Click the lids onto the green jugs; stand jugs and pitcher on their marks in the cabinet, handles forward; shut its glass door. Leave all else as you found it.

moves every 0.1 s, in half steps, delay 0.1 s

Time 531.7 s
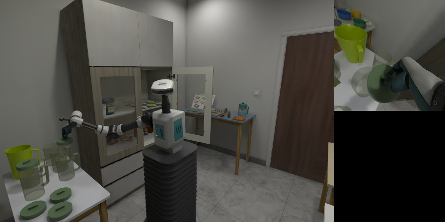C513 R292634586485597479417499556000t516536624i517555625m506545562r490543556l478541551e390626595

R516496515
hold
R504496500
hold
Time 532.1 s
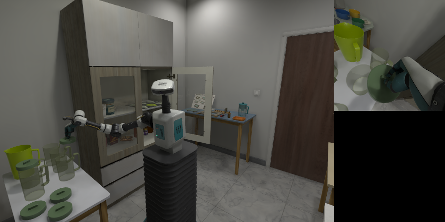C513 R295634588485597479417500556000t516536624i517555625m506545562r490543556l478541551e392626605

R503496499
R493500484
R479504466
R466508444
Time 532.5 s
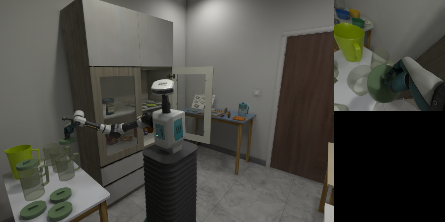C513 R293634587485597479417500556000t516536624i517555625m506545562r490543556l478541551e392626602

R460508433
R459510430502500501500
R465514441
R480522462502500501500
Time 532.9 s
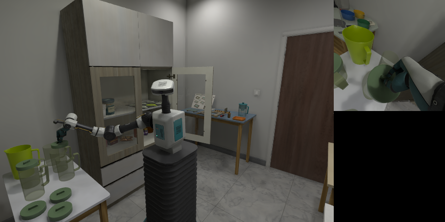C513 R284637573486597479417500556000t516536624i517555625m506545562r490543556l478541551e387623581

R493530484
R500532500
R504530501
R506524500
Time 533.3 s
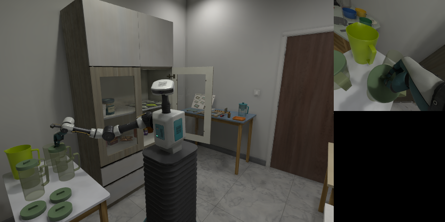C513 R282644570486597480417500556000t516536624i517555625m506545562r490543556l478541551e387621574

R504522500
R504520500
R504518500
R504508500
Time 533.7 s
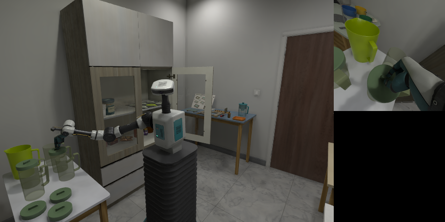C513 R282650570486597479417500556000t516536624i517555625m506545562r490543556l478541551e388624575

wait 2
R504498501
R504502501
R506508502
R506514500
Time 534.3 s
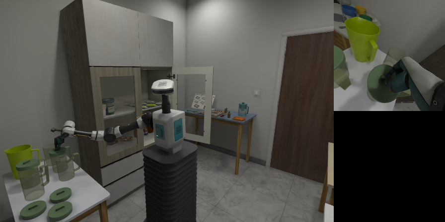C513 R282650570485597479417499556000t516536624i517555625m506545562r490543556l478541551e388624575

R504520500
R504526500
R504532500
R504536500t500516495i502484493
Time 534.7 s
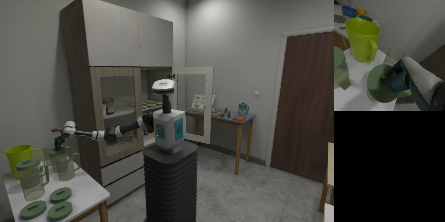C513 R282651570484596479417498556000t517536624i517556625m506545562r490543556l478541551e388625576

R503540499
R503544499
R503544499
hold
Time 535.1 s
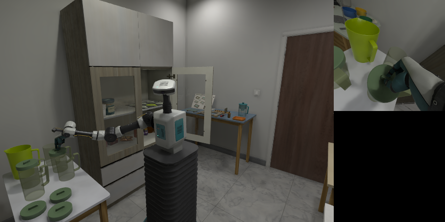C513 R283651570483596479417498556000t517537624i517556625m506545562r490543556l478541551e388625576

hold
R503534499t500508498i501491497
R503522499t500501500i500500501
R503512499t500498500i500502500
R503498499t500496500i500505500
R504478500t500492500i499510500m500500502r500499502l500499502
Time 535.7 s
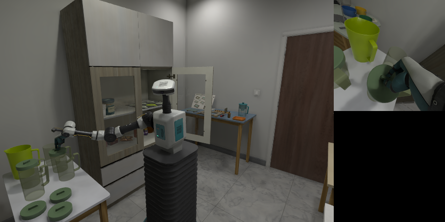C513 R282651570485597479417499556000t517535624i517556626m506545562r490543556l478541551e388624576

R506456496t499491501i498511500m500497504r500496503l501497503
R516430481t498495501i498506500m500500507r500499505l500498505
R531424460499502502500m500500506r500499503l500499503
R545448436500504500500m500500505r500501505l501500502
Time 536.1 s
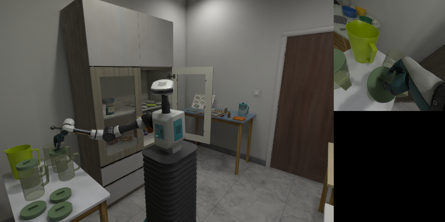C513 R283644569486597479417500556014t516527625i516567625m506543566r490540559l478539554e388622574

R555478416500504500500m500500502l501500502
R559496405500504500500m500500502
R561498406500506500500m500500502r500500502l500500502
R560496408m500500502l500500502
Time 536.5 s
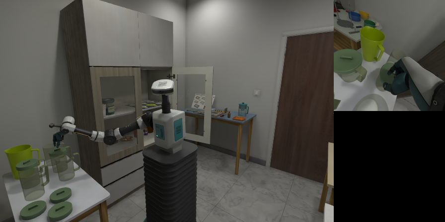C513 R293638553484597480419499559014t515527625i515567625m506544571r490541564l479539557e391627567

R561496406500504500500m500500502
R561496406500504500500m500500502r500499501
R560498403498506499500
R559496405498506499500
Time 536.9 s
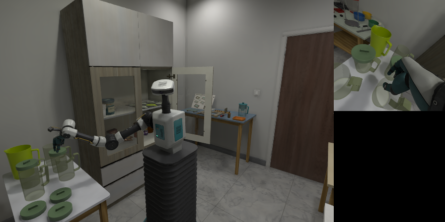C513 R304638533483597480421499562014t515527625i515567625m506543573r490541565l478539559e397632554

R558498407
R559496405500504500500
R561496406500506500500
R561498406
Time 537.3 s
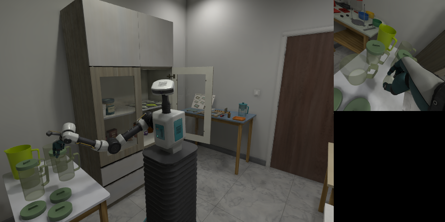C513 R316638514483597480424500564014t515527625i515567625m506543574r490540566l478539559e404633540

R557504409500504500500
R551526419500504500500
R543554433498504499500
R526580461
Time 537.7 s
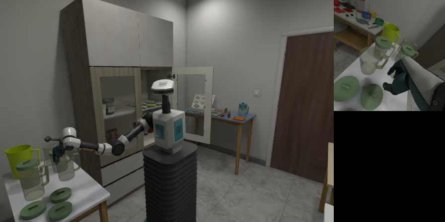C513 R327640495482597481426499567014t515527625i515567625m506543574r490540566l478539559e413631528

R512586485
R503572499500500500500
R502546501
R504520501
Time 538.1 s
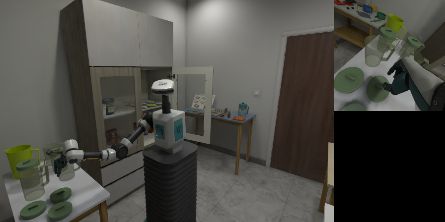C513 R330656490482597481427500568014t515527625i515567625m506543574r490540566l478539559e418637528

R504504501
hold
hold
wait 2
R502496501
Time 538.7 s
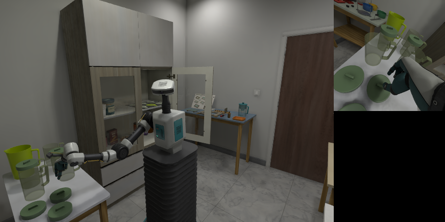C513 R330660490482597481427500568014t515527625i515567625m506543574r490540566l478539559e419638528

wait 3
R502514501500498500500
R501534503
R501558503500496500500
R502568501500496500500
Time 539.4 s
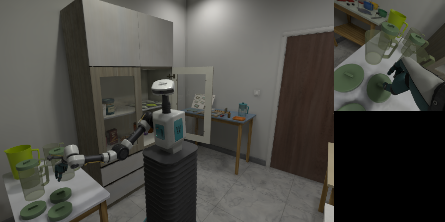C513 R330665490483597481426500567014t515527625i515567625m506543574r490540566l478539559e419640529

R504576501
R504568501
R504556501
R502540501
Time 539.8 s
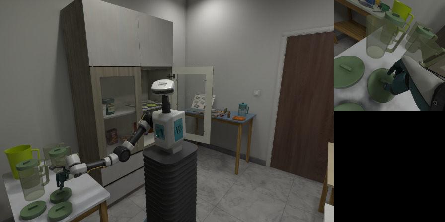C513 R330680490483597481425500566014t515527625i515567625m506543574r490540566l478539559e421644532

R502530501
R504524501
R504512501
hold
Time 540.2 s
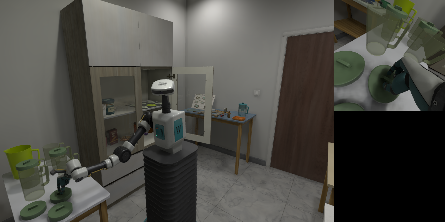C513 R330687490483597481425500566014t515527625i515567625m506543574r490540566l478539559e421645532

R503496499
Rt500507500i500495500
hold
Rt500507500i500495500
Rt500506499i500495500
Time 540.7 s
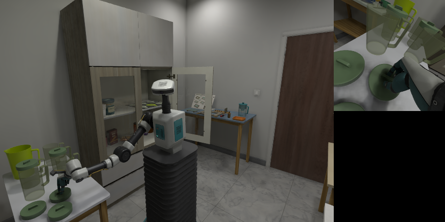C513 R330687490483597480425500566006t515532625i515563626m506543574r490540566l478539559e421645532

Rt500506500i500499500
Rt500505500
Rt500503500
Rt500505498i501492498m500500499
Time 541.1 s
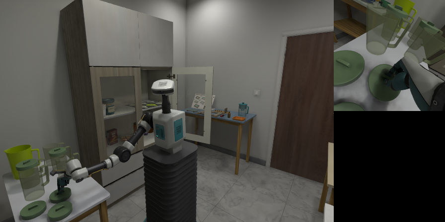C513 R330687490483597480425500566000t515538625i516562626m506544574r490540566l478539559e421645532

Rt501511495i502485495m500500497r500500497l501501498
Rt502515493i503481493
Rt502516493i503484494m500500497r500500497l501500497
Rm500500497r500500497l500500498
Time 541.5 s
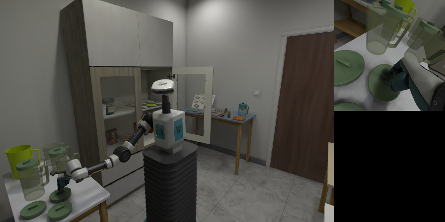C513 R330687490483597480425500566000t515539624i516558625m506544572r490540563l479540557e421646532

Rm500500497l500500498
Rm500500497r500500497l500500498
hold
R502492501m500500497r500501497l500501498
R502476501
